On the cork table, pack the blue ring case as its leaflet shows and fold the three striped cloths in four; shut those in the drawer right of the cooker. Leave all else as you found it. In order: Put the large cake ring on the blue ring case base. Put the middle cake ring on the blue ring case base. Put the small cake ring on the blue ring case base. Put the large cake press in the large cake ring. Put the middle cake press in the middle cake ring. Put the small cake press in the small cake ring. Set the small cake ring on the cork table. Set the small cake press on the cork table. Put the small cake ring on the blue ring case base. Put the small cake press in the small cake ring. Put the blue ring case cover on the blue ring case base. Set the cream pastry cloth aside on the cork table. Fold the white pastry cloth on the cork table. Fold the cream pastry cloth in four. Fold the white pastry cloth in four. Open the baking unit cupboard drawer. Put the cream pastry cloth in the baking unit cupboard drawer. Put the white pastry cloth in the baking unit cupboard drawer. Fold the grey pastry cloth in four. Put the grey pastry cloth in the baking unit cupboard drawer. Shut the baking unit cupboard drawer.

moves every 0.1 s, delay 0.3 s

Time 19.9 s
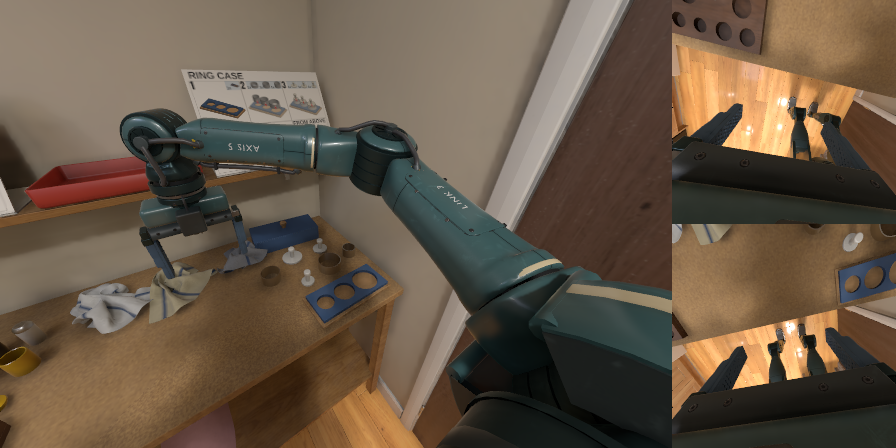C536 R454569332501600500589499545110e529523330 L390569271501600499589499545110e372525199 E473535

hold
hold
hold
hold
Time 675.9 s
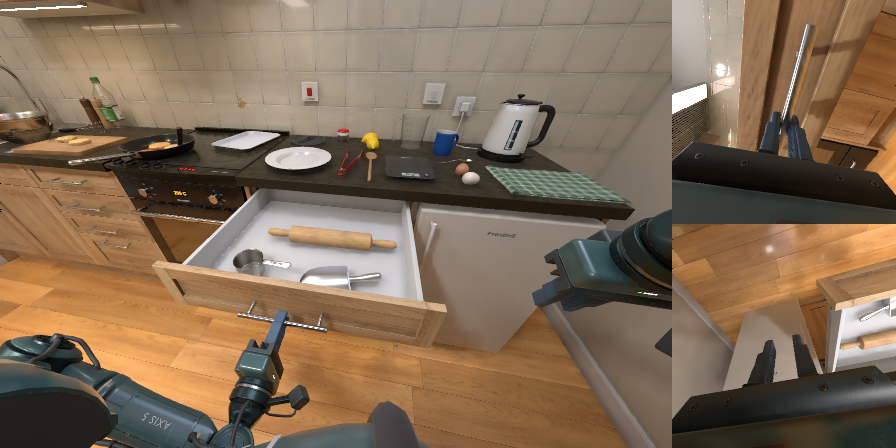C536 R579571299507594534402500520025e633545240 L474613321519500598500600500011e395586282 E512535

L503501515 B484500500
L503501516 B484500500
L503501515e504497508 B484500500
L503501515 B484500500
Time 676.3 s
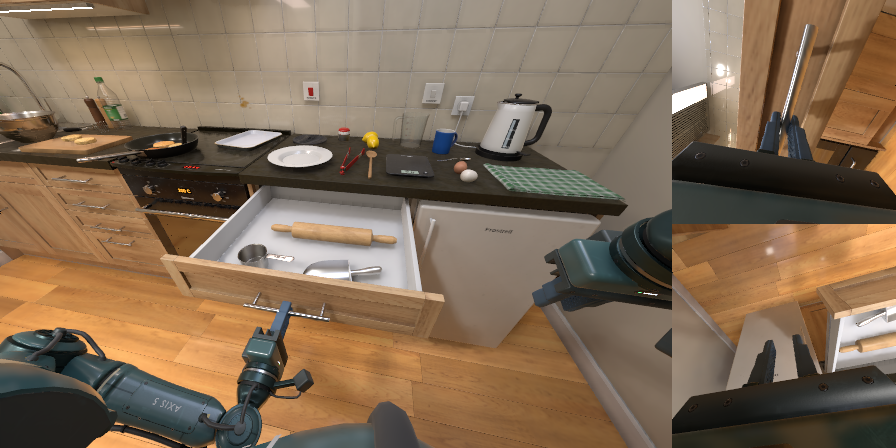C536 R579571299507594534402500520025e633545240 L475614327519500598500600500011e396586284 E512535

L503500515 B485500500
L503500513 B486500500
L503500512 B487500500
L502500511 B488500500
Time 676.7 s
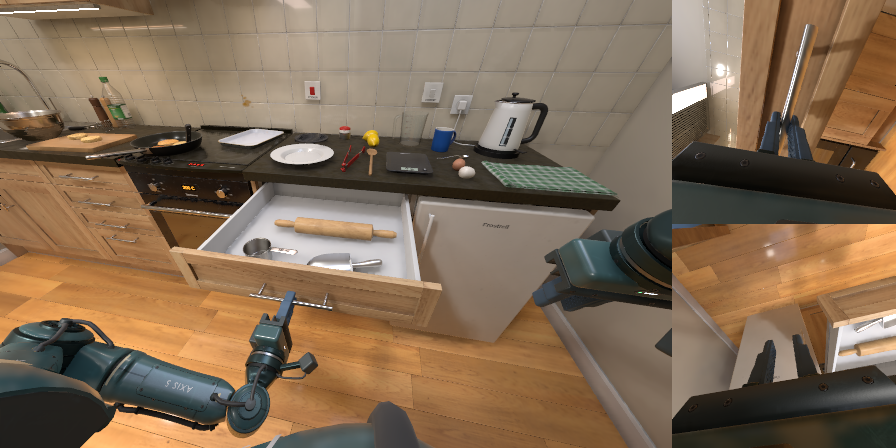C536 R579571299507594534402500520025e633545240 L476614334519500598500600500011e397585287 E512535

L502500510 B489500500
L502500508 B491500500
L501500505 B493500500
L501500503 B496500500
